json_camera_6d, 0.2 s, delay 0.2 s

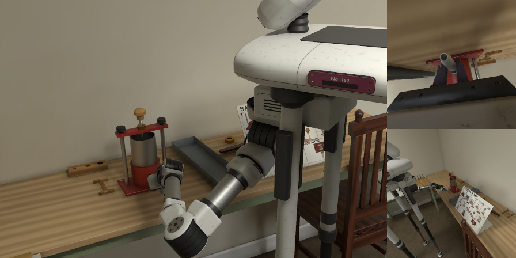R -129 214 1720, -26 37 89, -92 20 -35, 20. Base. Camera 894, -5 -92 -38
{"arm": {"position": [-0.129, 0.214, 1.720], "rotation": [0.304, 0.908, -0.288, -0.916, 0.195, -0.352], "gripper": 0.020}, "base": [0.000, 0.000, 0.000]}

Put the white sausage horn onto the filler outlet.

{"arm": {"position": [-0.134, 0.211, 1.726], "rotation": [0.309, 0.907, -0.286, -0.912, 0.198, -0.359], "gripper": 0.010}, "base": [0.000, 0.000, 0.000]}
